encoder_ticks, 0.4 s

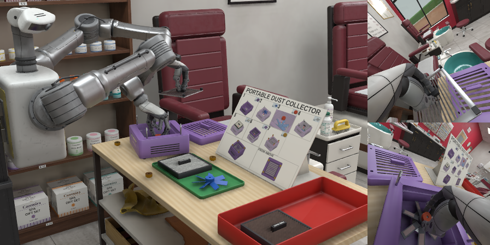R joints 110 12 -105 79 -92 87 -45, 572 78 62, 0 0 -100, 65 -76 0, 20, tips 16 32 134, 26 68 135, 7 68 134, -11 46 60. L joints 107 52 -105 71 -94 60 -117, 779 220 204, 0 0 -100, -94 -34 0, 7, tips 16 -37 134, 26 -60 135, 8 -60 135, -11 -47 60. Torso joints 645. Base. Camera -277 -1427 669, 52 80 -31, 84 -55 -1
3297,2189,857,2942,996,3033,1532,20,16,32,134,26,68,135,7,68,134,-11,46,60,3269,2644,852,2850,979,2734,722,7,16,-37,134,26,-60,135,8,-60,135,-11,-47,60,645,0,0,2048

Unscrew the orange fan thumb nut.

3324,2265,844,3094,857,2858,1348,5,16,36,133,25,66,134,7,66,134,-11,46,60,3269,2646,853,2850,980,2734,720,0,18,-57,127,24,-51,131,6,-50,130,-11,-46,60,644,0,0,2048
